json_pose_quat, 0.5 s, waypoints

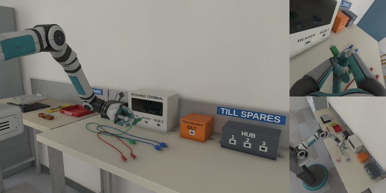R 729 -135 83, 28 -90 -34, -89 -10 -45, 17, tips 0 30 94, -4 1 129, 6 3 140, -11 5 145, 16 6 113. Base. Camera -189 -672 438, 87 45 -21, 46 -89 0
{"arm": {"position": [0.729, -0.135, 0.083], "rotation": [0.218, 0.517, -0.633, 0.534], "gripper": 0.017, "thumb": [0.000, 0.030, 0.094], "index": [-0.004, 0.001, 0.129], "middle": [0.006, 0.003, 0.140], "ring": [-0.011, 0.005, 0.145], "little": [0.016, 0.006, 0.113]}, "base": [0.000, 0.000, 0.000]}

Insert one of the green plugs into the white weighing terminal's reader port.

{"arm": {"position": [0.759, -0.129, 0.058], "rotation": [0.241, 0.625, -0.515, 0.535], "gripper": 0.002, "thumb": [0.000, 0.028, 0.101], "index": [-0.017, 0.006, 0.113], "middle": [-0.010, -0.004, 0.128], "ring": [0.002, 0.000, 0.139], "little": [0.019, 0.006, 0.110]}}
